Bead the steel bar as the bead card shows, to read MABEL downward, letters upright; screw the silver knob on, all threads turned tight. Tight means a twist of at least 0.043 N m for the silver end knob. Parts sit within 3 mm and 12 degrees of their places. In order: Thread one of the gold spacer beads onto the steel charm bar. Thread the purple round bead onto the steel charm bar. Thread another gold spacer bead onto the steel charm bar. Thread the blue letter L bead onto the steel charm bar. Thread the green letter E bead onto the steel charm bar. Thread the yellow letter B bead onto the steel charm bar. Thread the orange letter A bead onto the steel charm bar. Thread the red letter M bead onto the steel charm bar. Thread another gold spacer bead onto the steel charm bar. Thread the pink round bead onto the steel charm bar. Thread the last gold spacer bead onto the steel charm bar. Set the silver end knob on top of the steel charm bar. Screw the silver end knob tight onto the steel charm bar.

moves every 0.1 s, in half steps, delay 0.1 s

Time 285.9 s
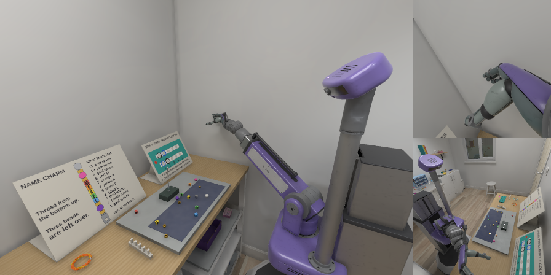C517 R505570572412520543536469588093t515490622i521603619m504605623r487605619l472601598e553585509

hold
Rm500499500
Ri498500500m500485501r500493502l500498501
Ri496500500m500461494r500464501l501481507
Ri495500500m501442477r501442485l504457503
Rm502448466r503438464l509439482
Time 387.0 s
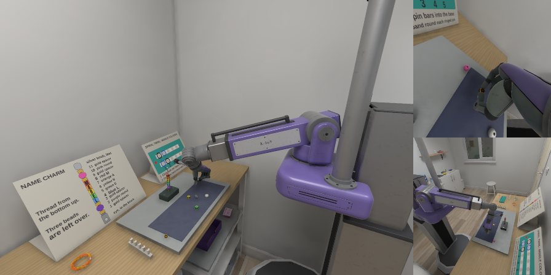C517 R489637482500600500549500587000t518534604i519559604m506535584r492531576l482531568e502578453

R457396479
R436410470
R420426462
R409440456500498500500
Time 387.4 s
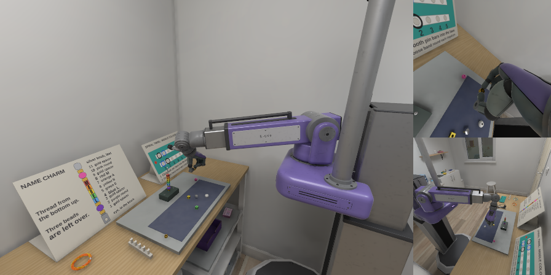C517 R481616478500600500550500587000t518534604i519559604m506535584r492531576l482531568e495563450

R409448456500496500500
R416454460
R427460466497496501500
R440472473497496501500
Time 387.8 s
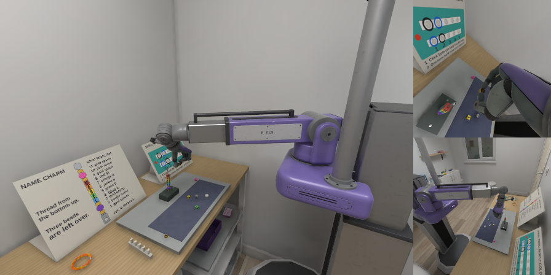C517 R464605470501600501548499588000t518534604i519559604m506535584r492531576l482531568e479555443

R451484477499496502500
R466496482
R477502488500498500500
hold
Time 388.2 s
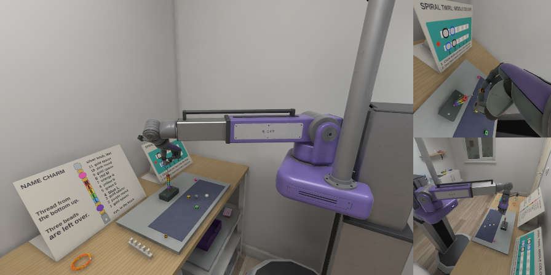C517 R453602465500600500546500589000t518534604i519559604m506535584r492531576l482531568e469551439

hold
R502498501499500502500
hold
hold
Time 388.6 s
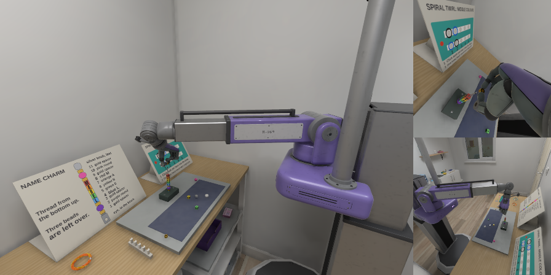C517 R452603464500600500546500589000t518534604i519559604m506535584r492531576l482531568e468552438

R501504503
R501512504
R499516504
R501512504
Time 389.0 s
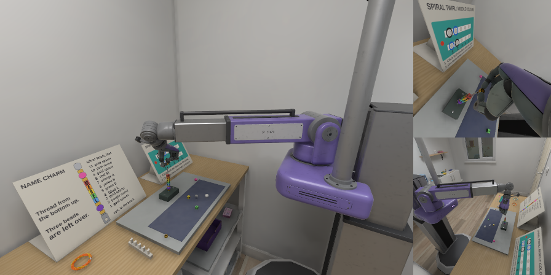C517 R451604464500600500546500589000t518534604i519559604m506535584r492531576l482531568e467553438

R501508503
R502508501
R502510501
R502512501
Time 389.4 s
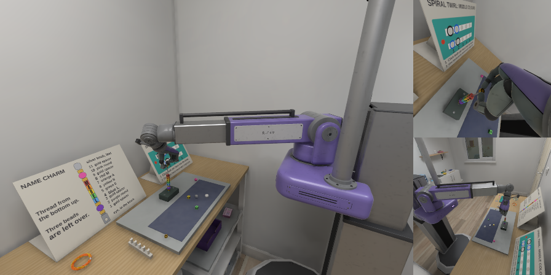C517 R451606465500600500546500589000t518534604i519559604m506535584r492531576l482531568e467555439

R504516501
R502520501
R502528501
R502532501
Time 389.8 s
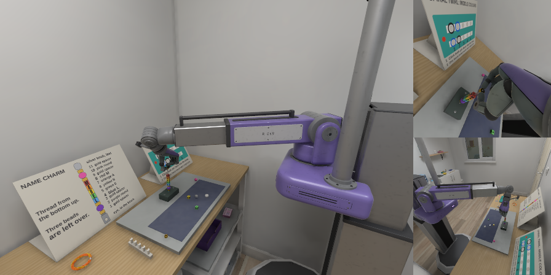C517 R451610465500600500546500589000t518534604i519559604m506535584r492531576l482531568e467558439

R502528501
R502518501i500499500
R502508501i500499500
Ri500501500r500500501
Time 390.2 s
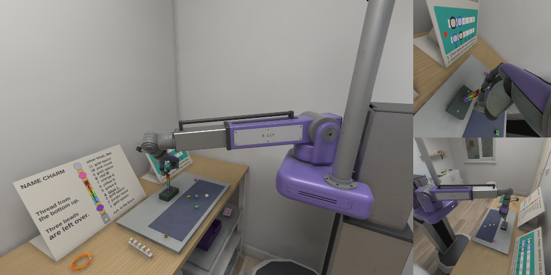C517 R451615465500600500546500589000t518534604i519559604m506535584r492531576l482531568e467562439

Rt500499500r500500499
Rt500498500i500501500r500500499
Ri500501500r500500499
Rt500496500i499503500
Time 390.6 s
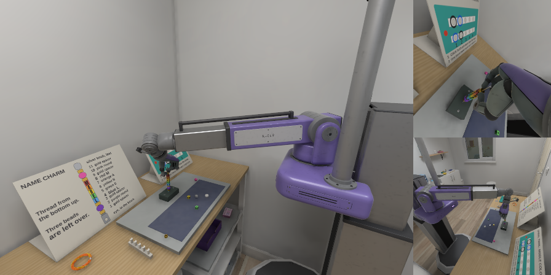C517 R451616465500600500546500589000t518533604i519560604m506535584r492531576l482531568e467563439

Rt500494500i499508501m500500501r500500501l500500501
Rm500501502l500501502
Rt500498500r500500501
Rm500501502r500500501l500501502
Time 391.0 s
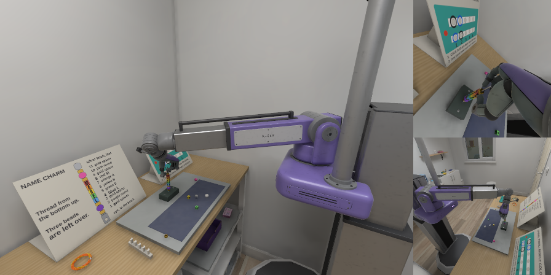C517 R451616465500600500546500589009t518527604i518566605m506535584r492531577l482531569e467563439

Rt500501500
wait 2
R515494499
R528490497
R550496502502498501500
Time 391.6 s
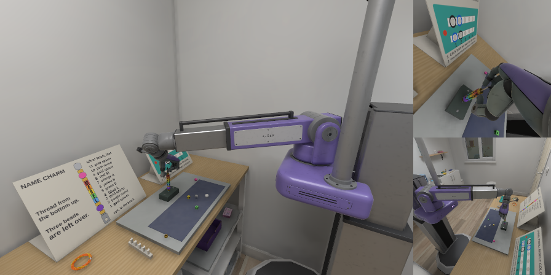C517 R452615464500600500546500589010t518527604i518568605m506536586r492531578l482532570e467563439

R564506511501496503500
R577522533502494505500
R581534553504494508500
R576546573506498513500
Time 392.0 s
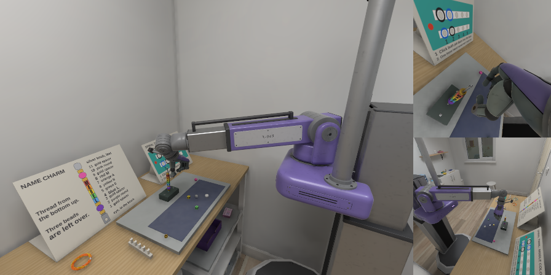C517 R464618468498600501543500590010t518527604i518568605m506536586r492531578l482532570e480564440

R566552584509500518500
R558556590511504523500
R552554588514508526500
R547552580515510529500
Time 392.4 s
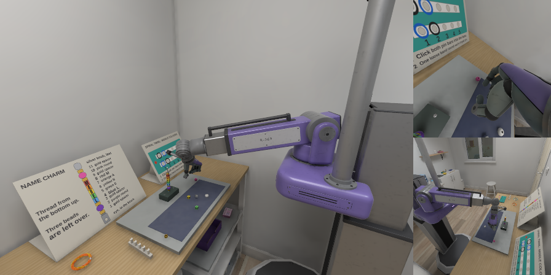C517 R476628484486599506544500590010t518527604i518568605m506536586r492531578l482532570e497572450

R542546569515510529500
R534540554514510526500
R528534541513508524500
R520528528511506517500
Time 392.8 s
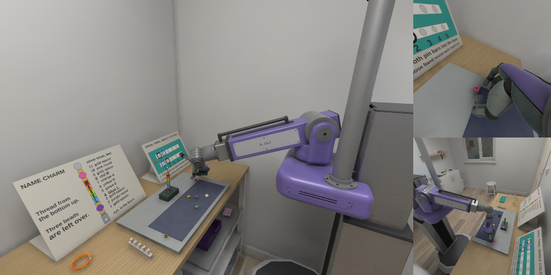C517 R483637497469594517549500587010t518527604i518568605m506536586r492531578l482532570e510582458

R512520519509504511500
hold
R503502503501502503500
hold
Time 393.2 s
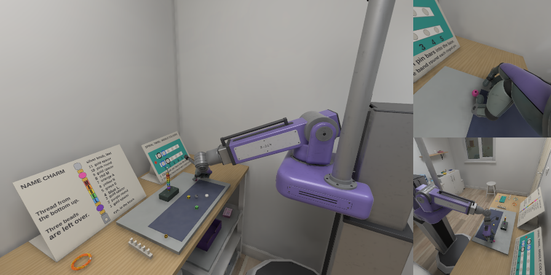C517 R485640500463590522551500586010t518527604i518568605m506536586r492531578l482532570e515587459

hold
hold
R496506505
R491514507
R488520511
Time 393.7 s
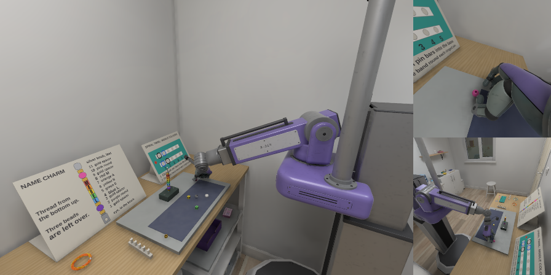C517 R484641500463590522552500586010t518527604i518568605m506536586r492531578l482532570e515587459

R486522510
R489520509
R494516506
R499510504
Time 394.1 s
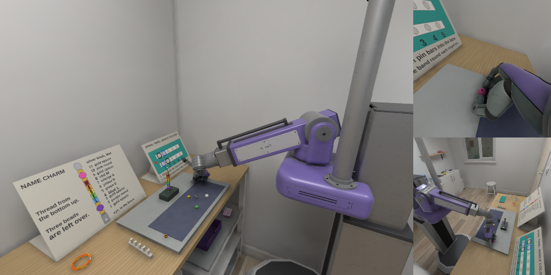C517 R482645502463590522552500586010t518527604i518568605m506536586r492531578l482532570e512591460

R501506503
hold
hold
Rt500502500i500498500
Rt500505500i500495500
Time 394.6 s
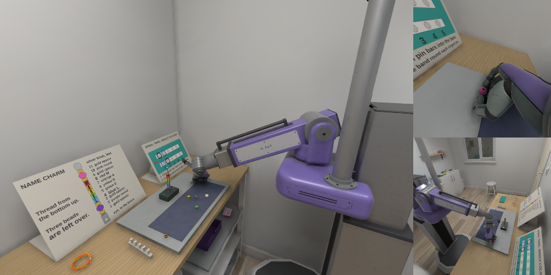C517 R481646502463590522552500586010t518527604i518568605m506536586r492531578l482532570e511593461

hold
Ri501495499
Rt500502500i501495499
Rt500502500i501495499
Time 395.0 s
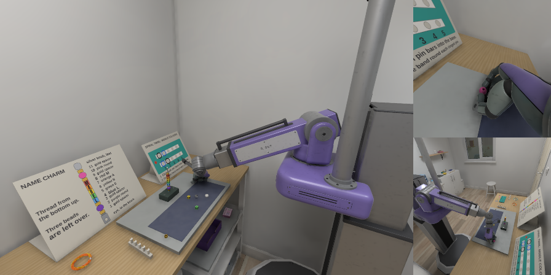C517 R481646502463590522552500586002t518532604i518563605m506536586r492531578l482532570e511593461

Rt500499499i500499499m500500499r500500499l501500500
Rm500499497r500499497l501500498
Rr500499496l501499497
Rt500502499i500498499m500499497
